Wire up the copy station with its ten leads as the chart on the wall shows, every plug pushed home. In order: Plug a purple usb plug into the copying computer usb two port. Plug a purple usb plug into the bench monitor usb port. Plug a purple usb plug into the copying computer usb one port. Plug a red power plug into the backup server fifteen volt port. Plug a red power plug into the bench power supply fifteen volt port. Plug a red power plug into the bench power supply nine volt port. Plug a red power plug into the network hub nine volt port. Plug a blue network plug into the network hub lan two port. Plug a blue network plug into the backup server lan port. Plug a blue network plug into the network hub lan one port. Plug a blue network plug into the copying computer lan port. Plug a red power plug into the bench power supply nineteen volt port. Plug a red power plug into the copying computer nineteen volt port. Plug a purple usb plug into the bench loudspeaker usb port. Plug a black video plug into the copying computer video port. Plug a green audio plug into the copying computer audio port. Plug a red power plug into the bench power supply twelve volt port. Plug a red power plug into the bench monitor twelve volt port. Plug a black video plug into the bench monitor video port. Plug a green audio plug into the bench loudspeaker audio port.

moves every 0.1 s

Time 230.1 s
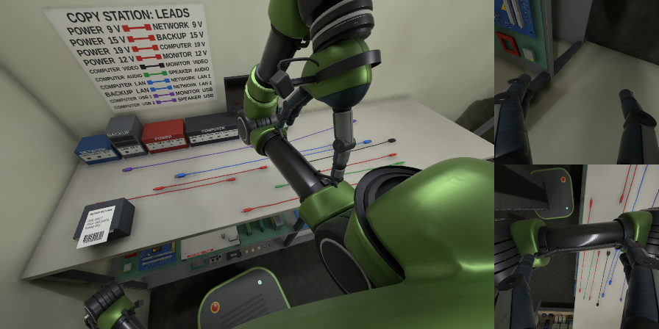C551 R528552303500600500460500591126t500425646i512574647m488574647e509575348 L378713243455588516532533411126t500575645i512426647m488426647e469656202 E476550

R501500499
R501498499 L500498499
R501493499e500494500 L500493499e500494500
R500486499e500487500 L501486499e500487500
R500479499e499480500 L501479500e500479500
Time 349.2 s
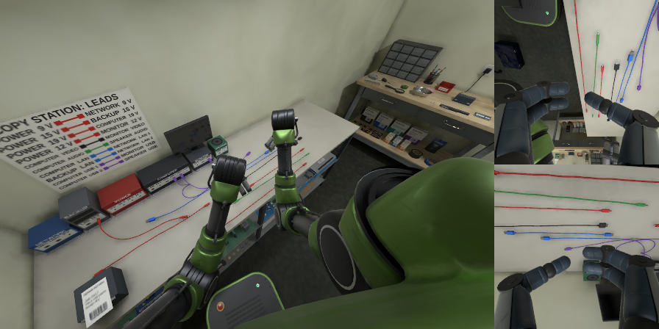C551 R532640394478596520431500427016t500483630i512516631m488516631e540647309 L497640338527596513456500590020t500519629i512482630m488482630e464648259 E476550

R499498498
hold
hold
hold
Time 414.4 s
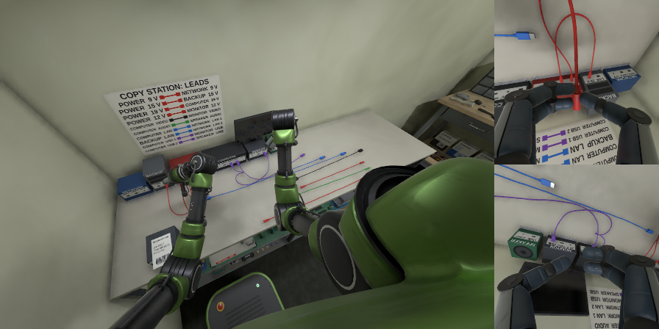C551 R533640393478596520431500427016t500483630i512516631m488516631e540647309 L426656351462588529410471468006t500512628i512489630m488489631e452648263 E476550

hold
hold
hold
L499503502497505499500
L498508505494511497500
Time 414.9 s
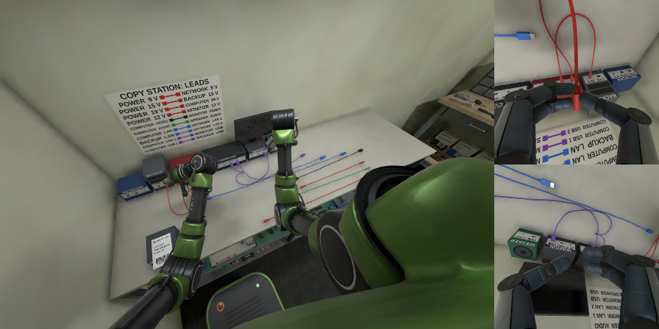C551 R532640393478596520431500427016t500483630i512516631m488516631e540647309 L426656351462588529410471469006t500512628i512489630m488489631e452648263 E476550

L497512508491516496500
L497515510490520495500
L496517512489524494500
L496519514488528494500
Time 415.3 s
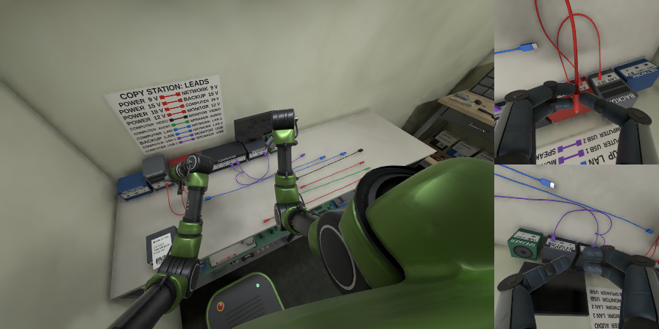C551 R532640393478596520431500427016t500483630i512516631m488516631e540647309 L425661355472593525404474491006t500512628i512489630m488489631e450648263 E476550

L495520516488531494500
L494520517489533495500
L493519517491534496500
L492518518492535497500
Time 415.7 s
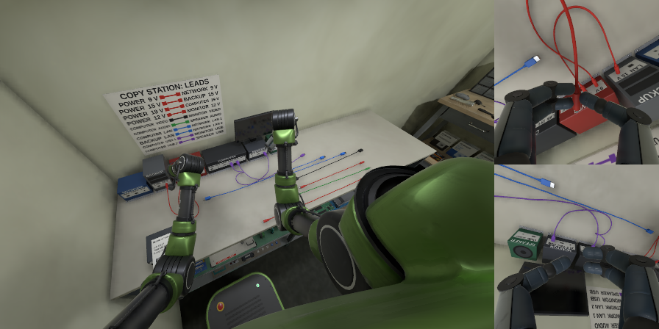C551 R533640393478596520431500427016t500483630i512516631m488516631e540647309 L424668360486597520406481528006t500512628i512489630m488489631e447648263 E476550

L490516519495535498500
L489514521497536499500
L487513523501536500500
L484511526504536502500
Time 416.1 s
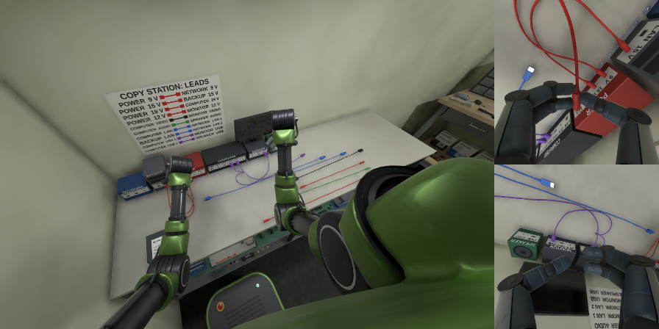C551 R533640393478596520431500427016t500483630i512516631m488516631e540647308 L421673367495598518424485563006t500512628i512489630m488489631e442648264 E476550

L481509528507534504500
L479507529509531506500
L478506528510526508500
L478506526510521509500
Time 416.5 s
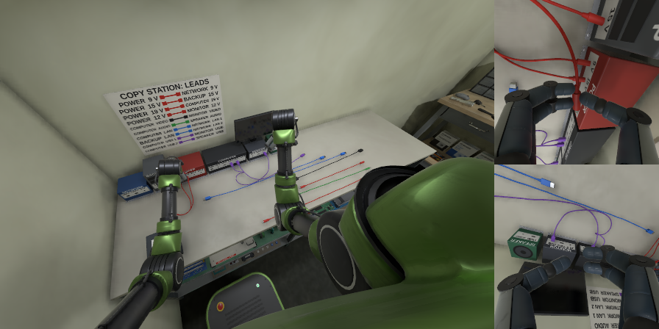C551 R533640393478596520431500427016t500483630i512516631m488516631e540647308 L415677377497597526452476585006t500512628i512489630m488489631e438647264 E476550

L482507520508515509500
L486508515506510508500
L492508509
L496507505502502503500
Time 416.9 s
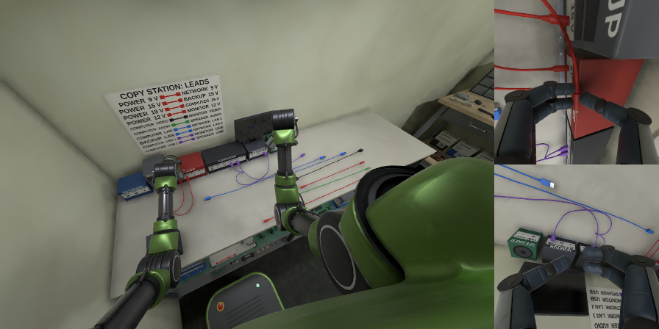C551 R533640393478596520431500427016t500483630i512516631m488516631e540647308 L410679383493594533467467588006t500512628i512489630m488489631e436646265 E476550

L498507503
L499508502
L499509502
L499510502
